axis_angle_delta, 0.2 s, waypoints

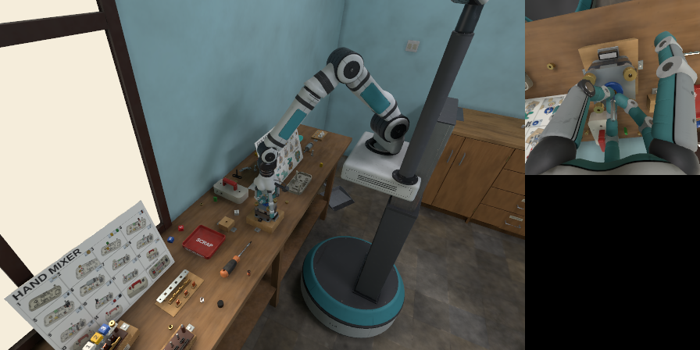R 425 366 125, 0 0 -100, 88 47 0, 3, tips 0 -9 142, 90 -29 145, 6 8 142, -7 7 142, -92 -30 144. Base. Camera -26 1172 958, 40 -69 -60, -86 -51 2

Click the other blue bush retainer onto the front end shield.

position: -0.1 0.0 -1.0; rotation: -0.49 0.86 -0.13 0.2; gripper: 0.0; thumb: 0.0 0.8 -0.4; index: 0.0 0.0 0.0; middle: -0.5 -0.6 -0.4; ring: 0.5 -0.5 -0.3; little: 0.1 0.1 0.1
base: 0.0 0.0 0.0
